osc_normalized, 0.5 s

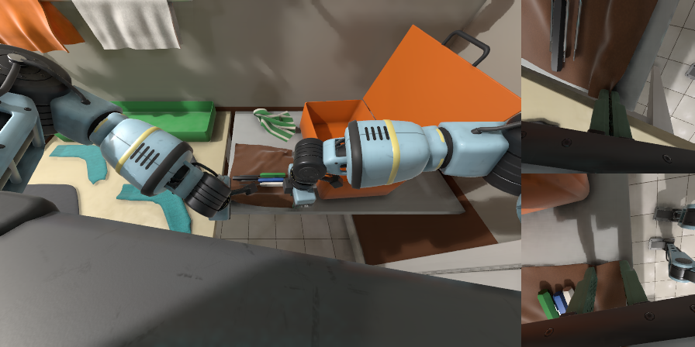R 422 -59 801, 1 -1 -100, -97 -25 -1, 32. L 385 152 799, 35 6 -93, -92 -17 -36, 2. Base. Head 9 57. Camera 178 11 1308, 53 9 -84, 16 -99 0

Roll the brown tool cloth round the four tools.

[-0.006, 0.002, -0.032, 0.000, 0.000, 0.000, 0.43, 0.000, 0.000, 0.000, 0.000, 0.000, 0.000, 1.00, 0.000, 0.000, 0.000, 0.000, 0.000]
